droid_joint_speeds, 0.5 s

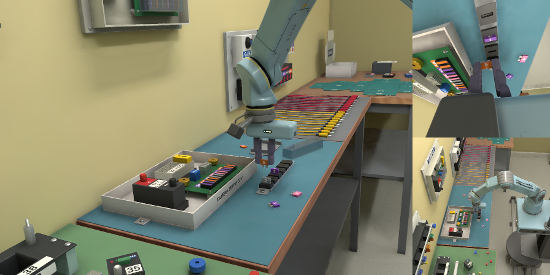R joints -38 47 -40 113 37 45 45, 522 76 55, 0 0 -100, -100 0 0, 17. Torso joints 520. Base. Camera 230 855 342, 47 -84 -27, -88 -47 -6

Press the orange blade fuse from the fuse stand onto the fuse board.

[0.17, 0.25, -0.01, -0.61, -0.23, 0.37, 0.11, 1.00, 0.000, 0.000, 0.000, 0.000]
